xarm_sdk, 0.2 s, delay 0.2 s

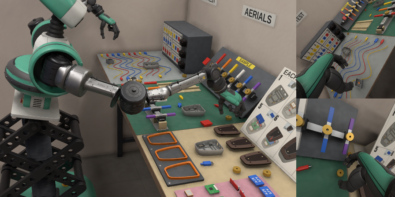R 767 -301 40, 8 19 -98, 92 -40 0, 47, tips 15 16 124, 24 77 125, 6 78 125, -10 40 66, -21 39 59. L 399 500 174, 0 1 -100, -90 43 0, 50, tips 15 -14 125, 24 -79 125, 7 -80 125, -10 -40 66, -21 -39 59. Base. Camera 64 -1384 670, 27 86 -42, 96 -28 4
right.set_servo_cartesian([766.8, -301.2, 39.8, -180.0, -11.7, 66.7])
right.set_gripper_position(415)
right.move_thumb(15.1, 15.6, 124.1)
right.move_index(24.0, 77.4, 125.4)
right.move_middle(5.9, 77.5, 125.1)
right.move_ring(-9.8, 40.4, 66.5)
right.move_little(-21.2, 38.6, 59.4)
left.set_servo_cartesian([398.6, 500.0, 173.7, 179.8, 0.3, -115.4])
left.set_gripper_position(445)
left.move_thumb(15.1, -14.3, 124.6)
left.move_index(23.6, -79.3, 125.2)
left.move_middle(6.5, -79.7, 125.4)
left.move_ring(-9.6, -40.3, 65.8)
left.move_little(-21.5, -38.9, 59.5)
base.move(0.0, 0.0, 0.0)

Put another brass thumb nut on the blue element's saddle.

right.set_servo_cartesian([769.0, -296.0, 19.8, -179.9, -12.3, 66.2])
right.set_gripper_position(288)
right.move_thumb(15.1, 21.4, 124.1)
right.move_index(23.9, 68.9, 125.5)
right.move_middle(5.9, 69.3, 125.1)
right.move_ring(-9.8, 40.4, 66.6)
right.move_little(-20.8, 38.7, 58.7)
left.set_servo_cartesian([398.9, 499.7, 173.6, 179.8, 0.3, -115.4])
left.set_gripper_position(442)
left.move_thumb(15.1, -13.8, 124.6)
left.move_middle(6.6, -79.7, 125.4)
left.move_ring(-9.7, -40.2, 65.7)
left.move_little(-21.3, -38.9, 59.5)
base.move(-0.1, -0.1, 0.0)
